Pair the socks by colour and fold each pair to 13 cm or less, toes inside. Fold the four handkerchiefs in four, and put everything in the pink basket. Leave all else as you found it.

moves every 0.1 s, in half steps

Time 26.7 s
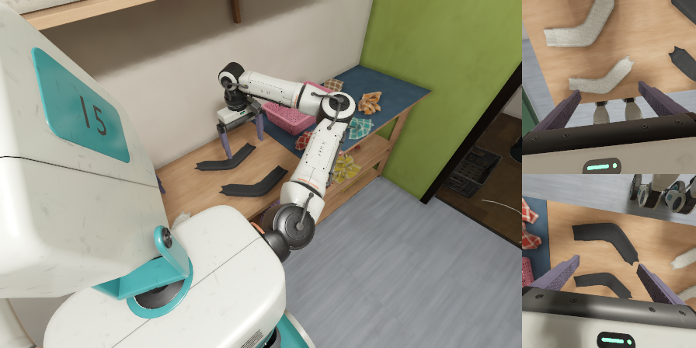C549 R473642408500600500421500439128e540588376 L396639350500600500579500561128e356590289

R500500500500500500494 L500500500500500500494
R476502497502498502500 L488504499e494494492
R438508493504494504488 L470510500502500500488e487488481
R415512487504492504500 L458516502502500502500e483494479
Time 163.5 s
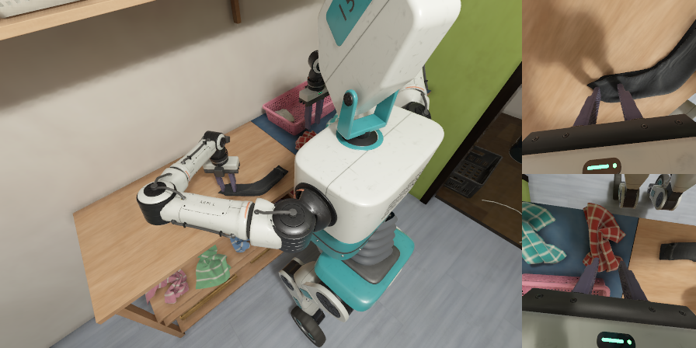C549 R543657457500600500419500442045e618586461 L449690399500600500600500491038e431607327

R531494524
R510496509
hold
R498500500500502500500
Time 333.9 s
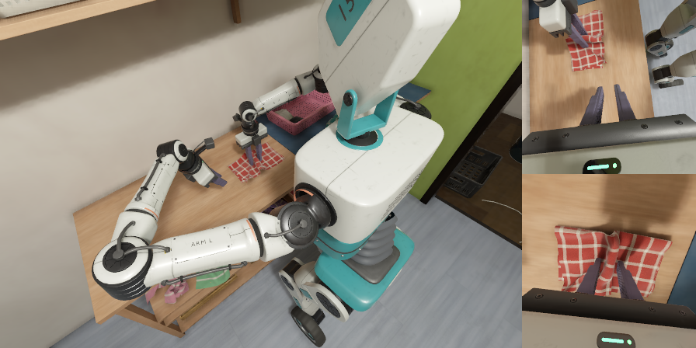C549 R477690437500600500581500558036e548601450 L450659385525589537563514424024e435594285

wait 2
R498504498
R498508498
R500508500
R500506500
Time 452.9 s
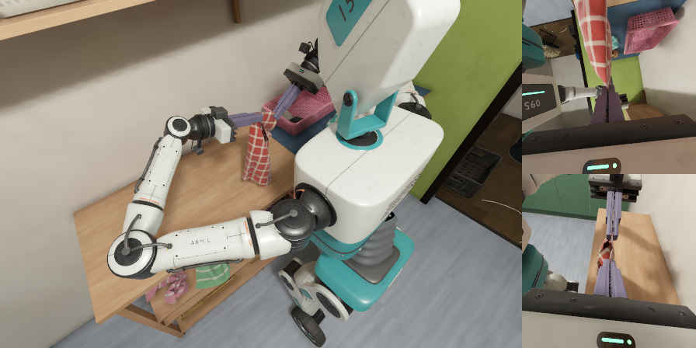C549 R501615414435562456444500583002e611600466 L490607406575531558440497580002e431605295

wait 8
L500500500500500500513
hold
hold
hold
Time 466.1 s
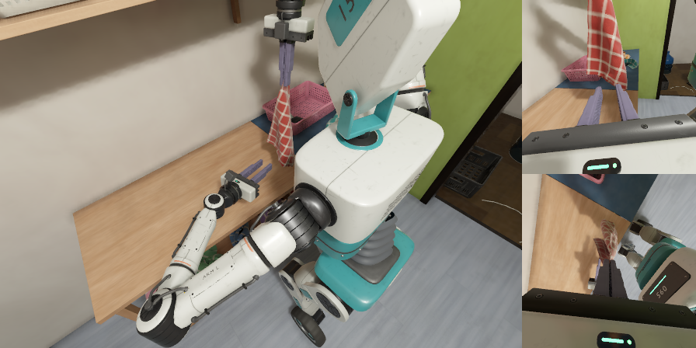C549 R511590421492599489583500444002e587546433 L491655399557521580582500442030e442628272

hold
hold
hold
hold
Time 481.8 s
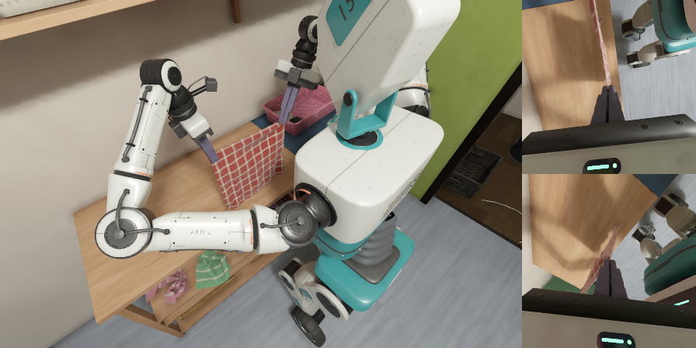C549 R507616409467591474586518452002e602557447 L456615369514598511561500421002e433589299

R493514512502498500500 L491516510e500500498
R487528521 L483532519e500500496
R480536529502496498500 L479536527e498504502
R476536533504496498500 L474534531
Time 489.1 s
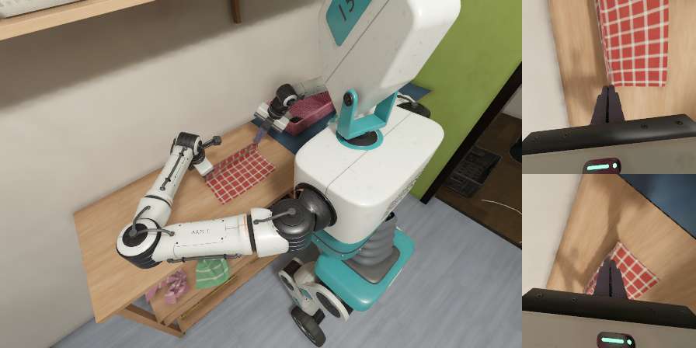C549 R480668446450586512579551465002e583612467 L430668404487590541561540432002e430609302

R526530469506502502500e506508500 L524532467504500504500
R526532469506502502500e506510500 L524534467504500504500
R528536467504502502500e502514498 L526536463504498502500
R530538464504502502500 L528538461506498502500
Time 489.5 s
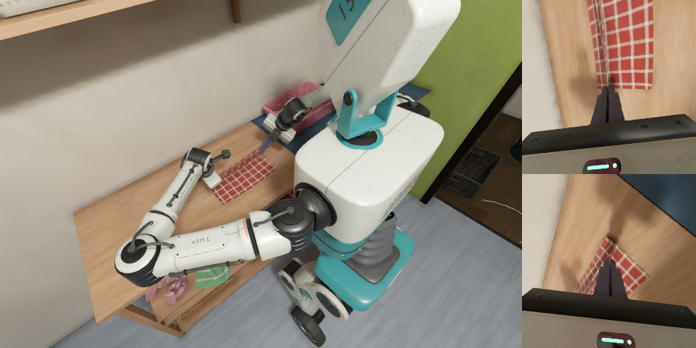C549 R486675438448584516577554466002e585615467 L435675397484589544560544433002e431612294

R528536463506502502500 L526538461506498504500
R528536465506504502500 L526538463504498504500
R524534471 L524534467504498504500
R519530477502502500500e500540494 L519528473
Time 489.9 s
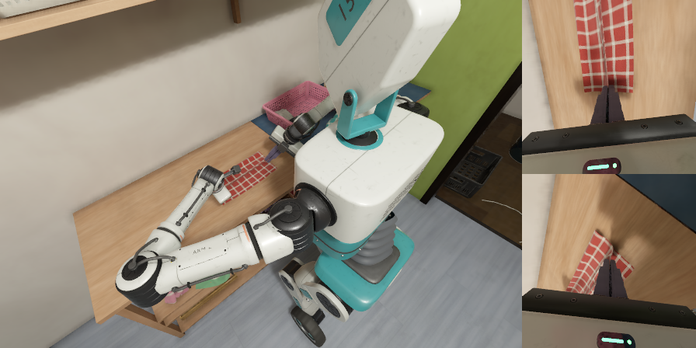C549 R491683431446582520575557466002e584621466 L441683389481586547560548436002e433615286

R517524481502500500500e504546492 L515524479502500502500
R515520485502500500500e504538492 L511520483e505500486
R508512492 L507514488
hold
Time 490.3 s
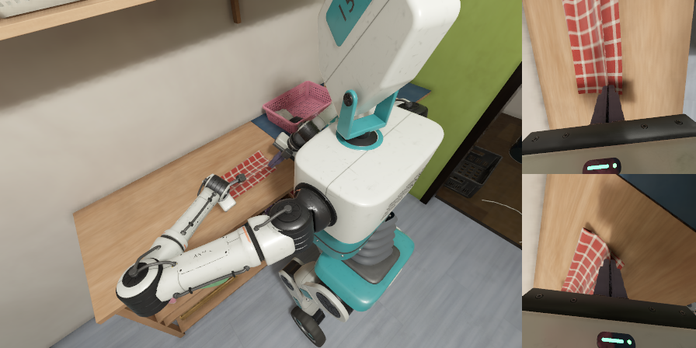C549 R494687427446581521574558467002e586629465 L444687386480585548559549436002e434615283

hold
L498500498
R500502500502500500510 L498500498500500500510
R500502500502500500508 L498500498500500500508
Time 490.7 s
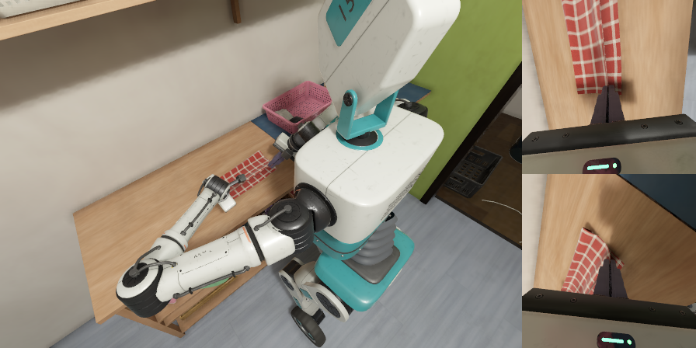C549 R494687427445581521574558467002e585629465 L444687386481586548559549436002e434615283

hold
hold
R500498500500500500507 L502500500500500502506
hold
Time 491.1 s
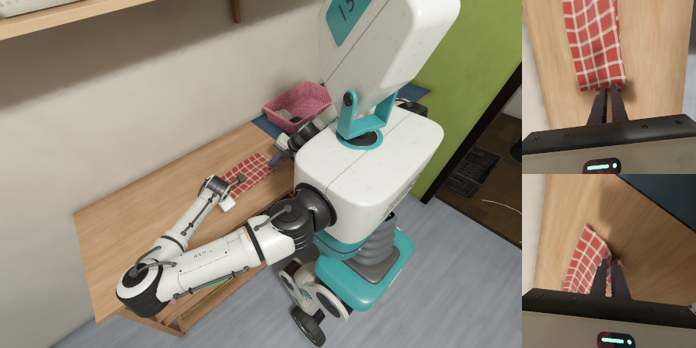C549 R494687428446581521574558467010e585629465 L443687385480585548559550436010e434615283

L502500502500500500500
L500500502
hold
R502498498 L502496496
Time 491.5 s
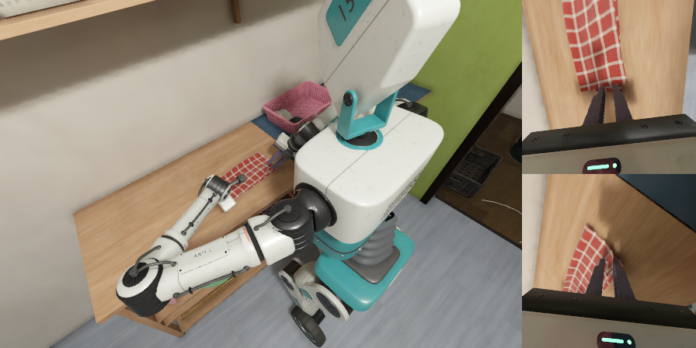C549 R494687427446581521574558467018e585629465 L443687385480586548559549436018e434615283

R504494496e504510498 L504492492
R510488495e506514496 L507486488
R514484493e508510498 L507482486
R514480493e504502498 L507478486
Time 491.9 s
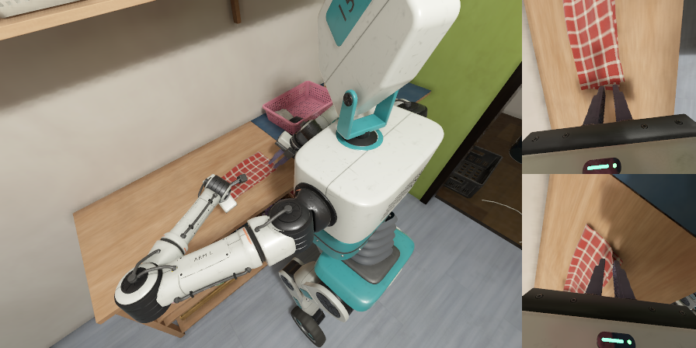C549 R497684426446581521574558467018e587631464 L445684383480585548559550436018e435614280

R514478495 L507478488
R510486499 L504486494
hold
L500500500
hold
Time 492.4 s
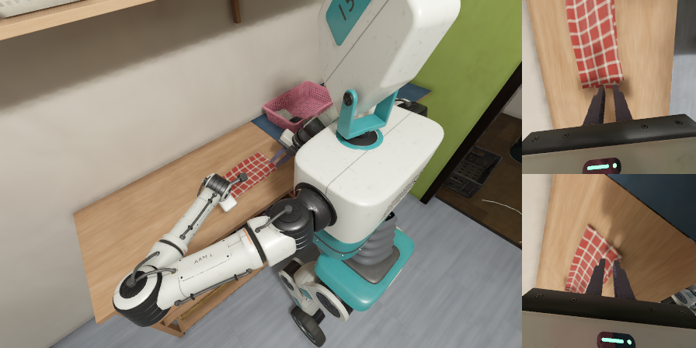C549 R498682426446581521574558467018e588630465 L446681382480586548559549436018e436613279

R500498500500500498503 L500498500500500500503
R504490500502488496500 L500490502498500498500
R510480503504474494506 L500480504494500494506
R516474507504466492500 L502472508492502492500
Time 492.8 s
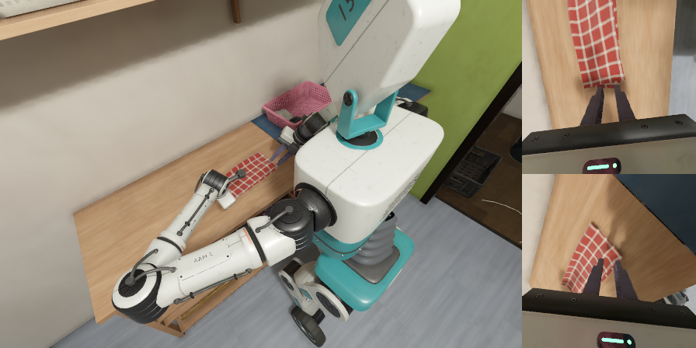C549 R500678426446583516580556478024e590627466 L446678382483587546560546435024e436613280

R518470509506464492503 L501468514492502492503
R520470509506466492500 L503470518490502491500
R520472509504466492503 L505470520490502491503
R517476511504466492500e538466504 L505476522492502494500
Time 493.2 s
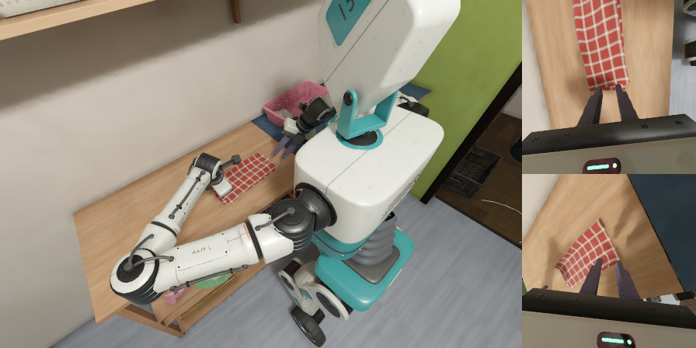C549 R504672428448585506586552503030e599620467 L446671386489591540562538431030e433610286

R515480513506466492500e528468502 L505484522492502494504
R513484511508466498500 L507492524492502492500
R511488511510466505505 L509498527494502492504
R514490509512466509500 L510500531494502494500
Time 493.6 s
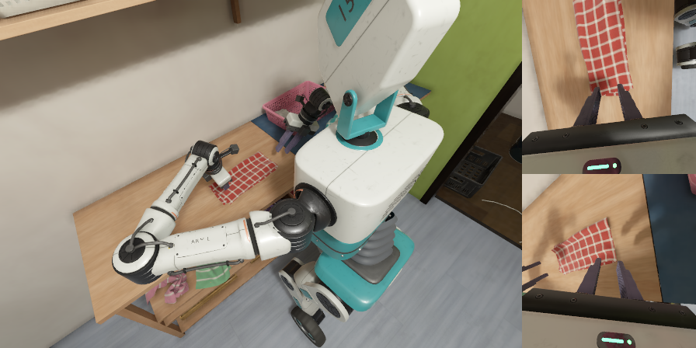C549 R507669431448585498581551528035e607615467 L448670392495593535563530428038e431609295

R512492509511466511500 L514500533494502494503
R512492509511468511500 L516500539494502492500e495490556
R512492509511468511505 L520500543494502492504
R510494509511466511500 L521500547494502494500
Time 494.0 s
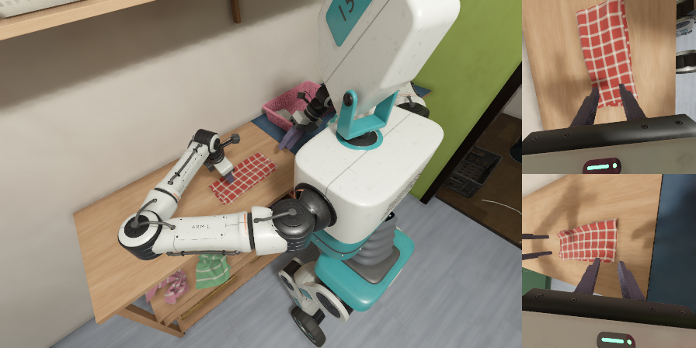C549 R509667432442581492567553552040e618615465 L452670401501595531563523426045e429608307

R509494511511466511500 L523500549494502494504
R509494511511468511500 L527500552494502492500
R510494509511468511505 L529500556494502492504
R508496508512466509500 L531500560494502494500
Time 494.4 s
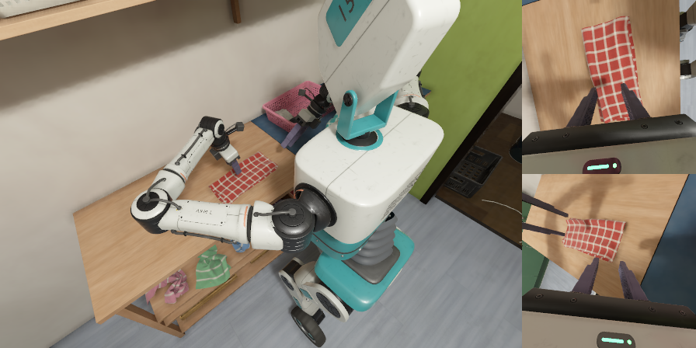C549 R512666435439578484548552571045e625615462 L458670413507596526563516424053e430608322

R507496510514466509500 L533500562494502494503
R508496508511466511500 L534500566496502492500
R508498508511468511505e516494493 L538500568496502492504e526494574
R506498508511468511500 L538500572494502494500e532496578
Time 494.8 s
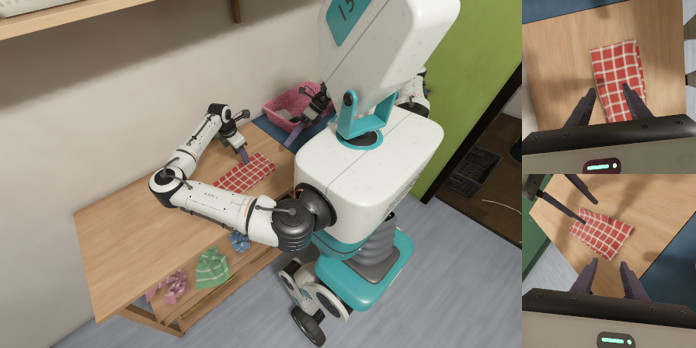C549 R513665436438575475524548584050e629615461 L466670427513597521562508422060e435608339

R506498508511468511500 L538498572494500494500e538498578
R504500504508478506500 L527500548e527500552
R502500502504490502500 L509500519
L500500502502500500500
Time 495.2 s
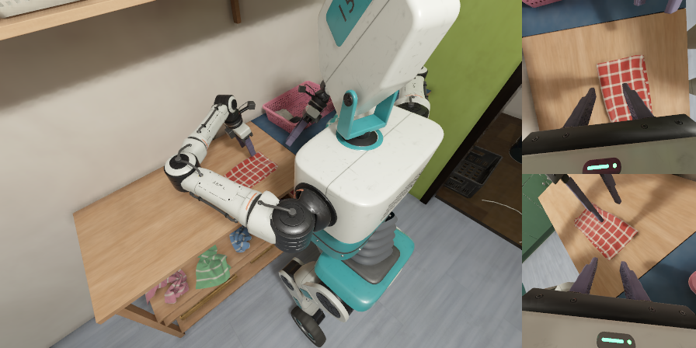C549 R514665438439574470510545589050e630615460 L471670436516597519563505422060e441607351

hold
R500502500500502500497 L500500500500500500506
R494508506492506498500 L510508501
R487516513480512497500 L522516501500500498512
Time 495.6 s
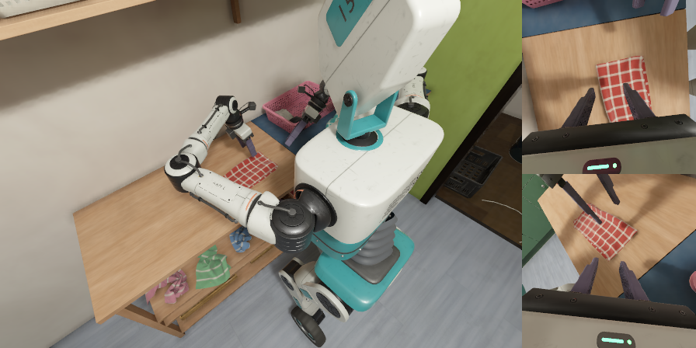C549 R513666438439573469514548586047e629616461 L473671436516597519562505422071e441608351

R485520515474516497500 L530522502
R485520515474516495497 L530522500498500500505
R485518515476516495500 L528522500
R485518515476516497500 L526522501498498498506
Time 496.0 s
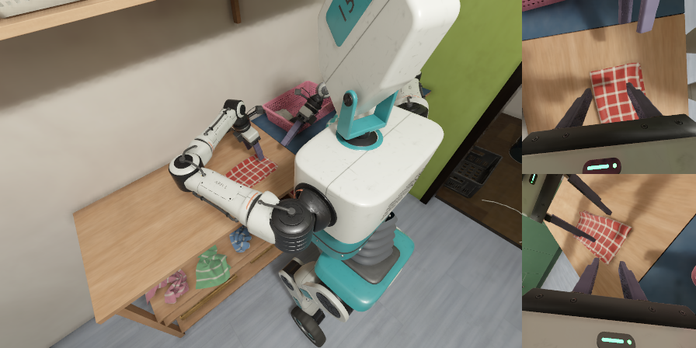C549 R509670442437568463525563573044e627618462 L479676436516597518563504422083e442610353

R487516513476518497500 L524520501
R489514511474518495496 L522518501498500498506
R489512509474516495500 L520520501
R491512510476516497500 L516520501498500498506
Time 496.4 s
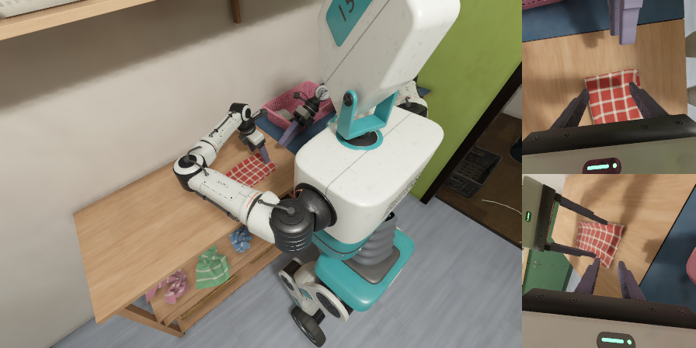C549 R507673444434563458536575555040e625621462 L483680436518597517563502422095e443613355

R493510510476516497500 L514518501
R496506508476516497496 L514518503500498500505
R496504504476516497500 L512518503498498500500
R498504502476516495500 L508518502
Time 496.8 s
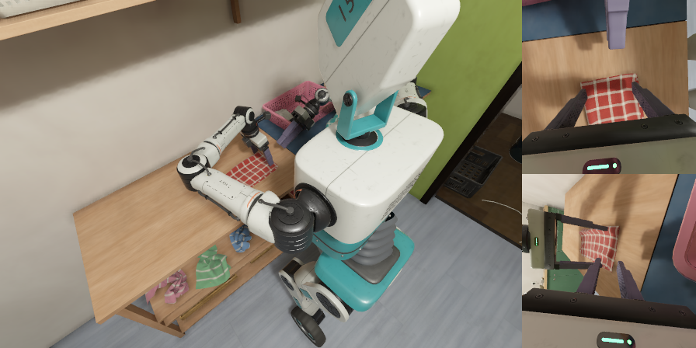C549 R506675445431556455544583535036e625624461 L486684437518597516564500423100e445615357

R498502502482510497500 L504518502
L504518502
R500500500500502500500 L504518502
L504518502
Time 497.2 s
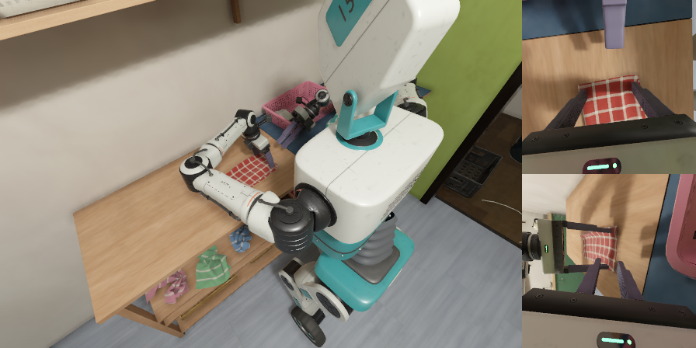C549 R506675446429554455546584529036e626624461 L487688437518597515564500423100e446617358

L502516502
L500512502
hold
hold
L500504500500500500490
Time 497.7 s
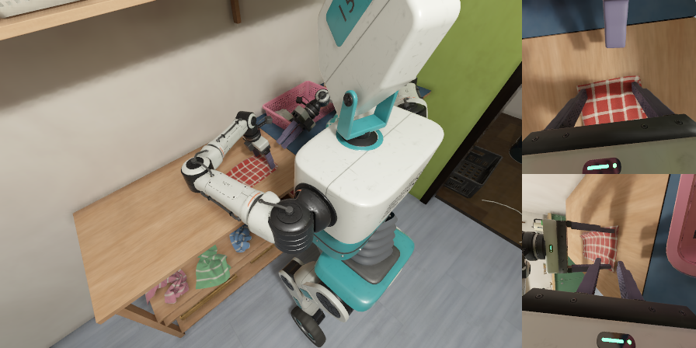C549 R506675446429554455546584529036e626624461 L487690437518597515564500423100e446618358

L500504500500500500490
L500502500500500500490
hold
hold
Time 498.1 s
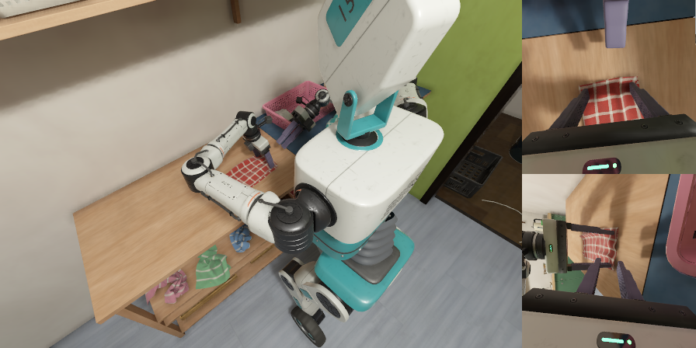C549 R506675446429555455546584529036e626624461 L487690438519597515564500423090e446618358

L498502500502500500490
L498504500502500500490
L498504500500500500503
hold
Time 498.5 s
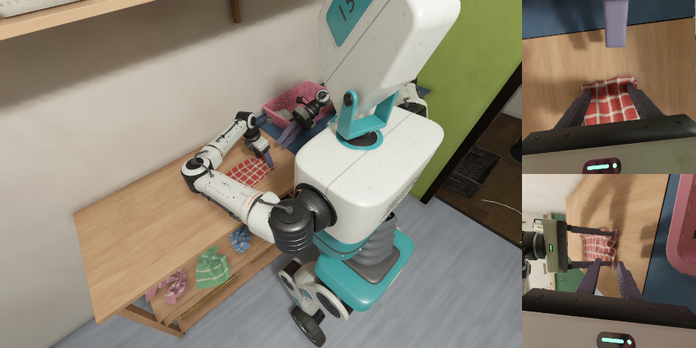C549 R506675446429555455546584529036e626624461 L487690438519597516564500423080e446619358

hold
L500504498500500502492
L500504498500500500490
L500504498500500500490
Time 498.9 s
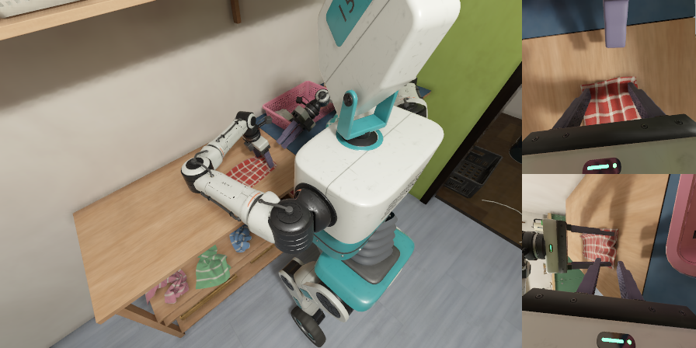C549 R506675446429555455546584529036e626624461 L487690438519597516564500423078e446619358

L500504498500498500490
hold
hold
L498504500500500500490
L498504500500500500490
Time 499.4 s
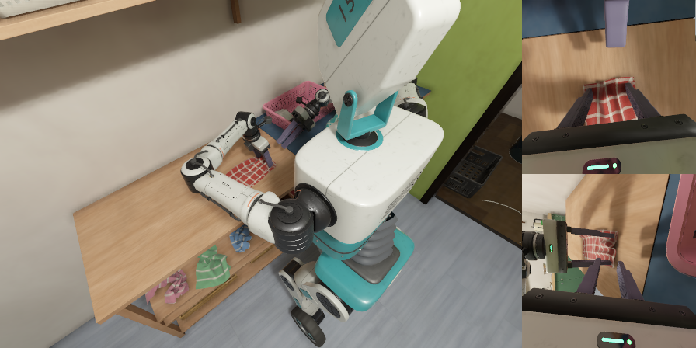C549 R506675446429555455546584529036e626624461 L487690437519597516564500423073e446619358

L500504500500500502490
hold
L500504500500500500503
L500504500500500500493
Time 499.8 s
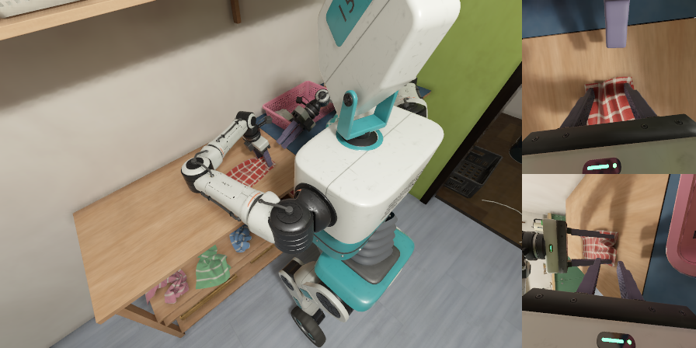C549 R506675446429555455546584529036e626624461 L487690438519597516564500423066e446619358

L500504498500500500490
L500504498500500500490
L500504498500500500490
hold
hold
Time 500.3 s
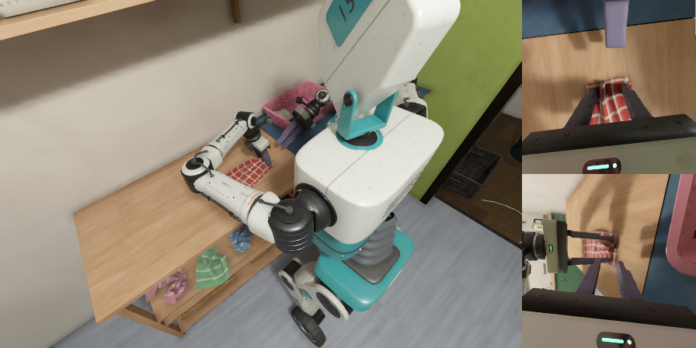C549 R506675446429555455546584529036e626624461 L487690437519597516564500423056e446619358

L498504500500500500490
L498504500500500500490e498492498
L498504500500500500504e498492498
Le500498500
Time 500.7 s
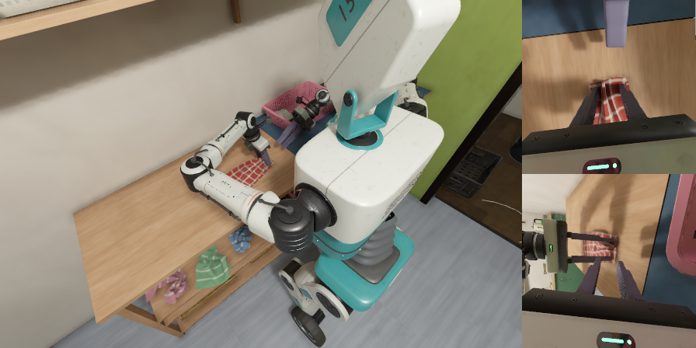C549 R506675446429554455546584529036e626624461 L487690438519597516564500423047e446617358

hold
hold
L500504500500500502493
L500504498500500502490
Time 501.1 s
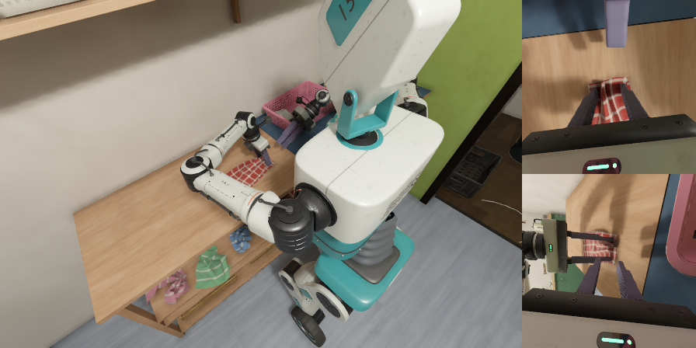C549 R506675446429555455546584529036e626624461 L487690438519597516564500423051e446617358

L500504498500500500490
hold
hold
hold
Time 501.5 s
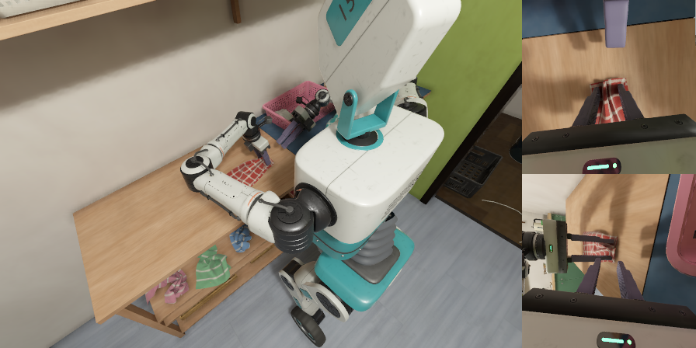C549 R506675446429555455546584529036e626624461 L487690437519597515564500423041e446617358

hold
hold
hold
hold
L498502500500500500511
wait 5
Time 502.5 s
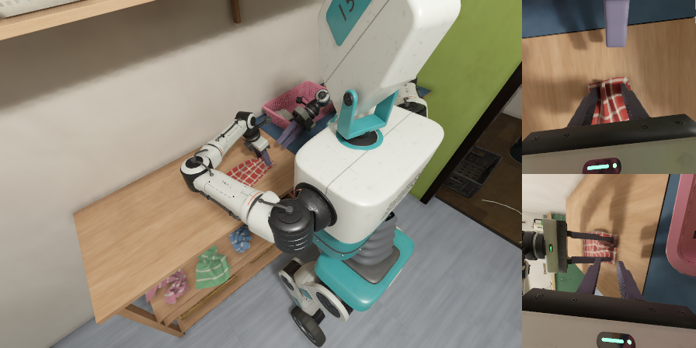C549 R506675446429555455546584529036e626624461 L487690437519597516564500423051e446617358

L500502500500500500511
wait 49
L502502500500500500510
hold
hold
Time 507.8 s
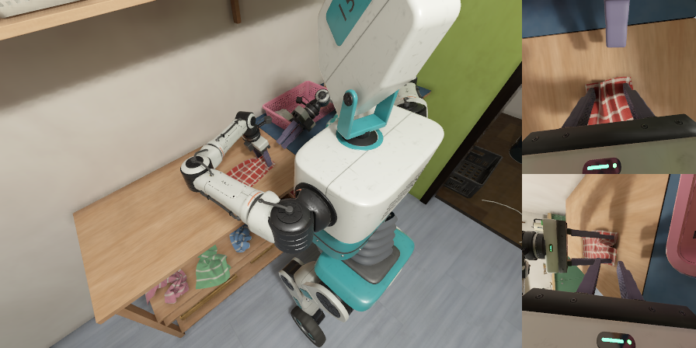C549 R506675446429555455546584529036e626624461 L487690438519597516564500423062e446617358

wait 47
L500502498500500500510
hold
hold
L500502500
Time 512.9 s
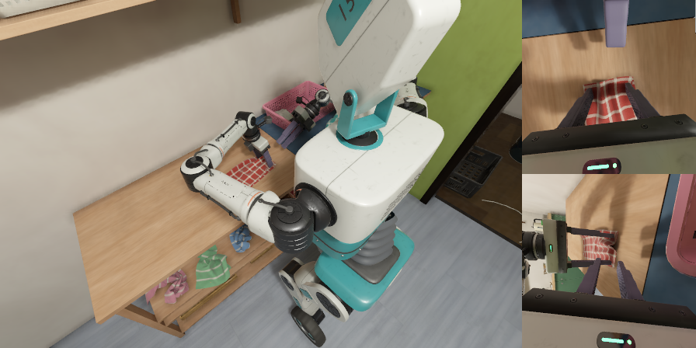C549 R506675446429555455546584529036e626624461 L487690437519597516564500423075e446617358

hold
hold
L500502500500500500510
hold
